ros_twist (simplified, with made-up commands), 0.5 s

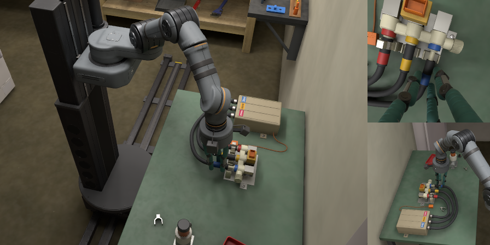R 548 -293 54, 11 1 -99, 86 -51 9, 28. Camera 599 -1027 1035, -16 66 -73, 97 24 2

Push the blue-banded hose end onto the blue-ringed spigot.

twist: {linear: {x: 0.050, y: 0.002, z: -0.001}, angular: {x: -0.01, y: -0.03, z: 0.00}}
gripper: {position: 0.018}
